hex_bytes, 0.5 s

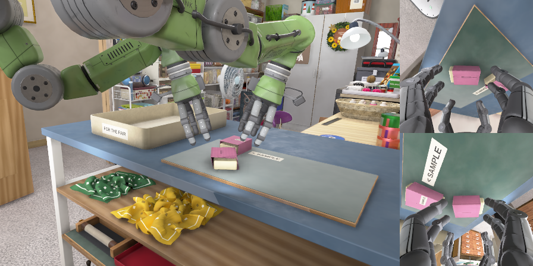R 133 182 703, -34 94 3, -7 0 -100, 69, tips 18 -43 147, 18 42 147, -18 42 147, -18 -42 147. L 7 184 711, 34 94 -3, 7 0 100, 90, tips 19 53 147, 18 -53 146, -18 -53 147, -18 53 147. Base. Camera 1117, 1 25 97, 100 -2 0

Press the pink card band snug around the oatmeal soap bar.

8DA7FB60980D9777FD4998007D08018008308018008328018007D68018E680760A80F979802489800800800800800800800800800800800800800800800
